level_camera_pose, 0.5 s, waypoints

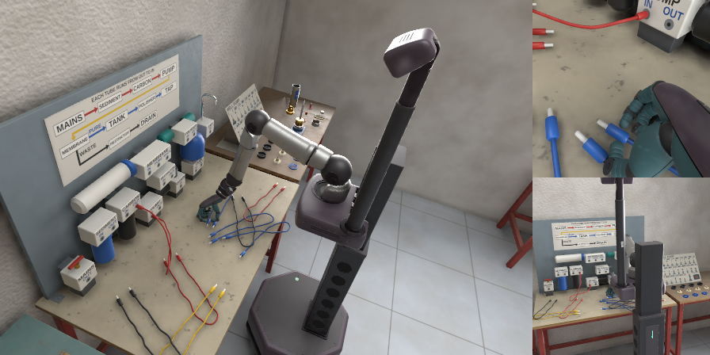R -103 1164 1098, 6 87 -50, -99 0 -12, 11, tips 18 25 106, 18 59 108, 6 44 74, -10 41 66, -21 39 60. Base. Camera 1161, 9 62 78, 99 -14 0
R474791525506587450401500488011t500500500i500500500m500500500r500500500l500500500 B500500500

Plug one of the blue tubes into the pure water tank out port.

R474792524507587450401500487006t498501500i501491499
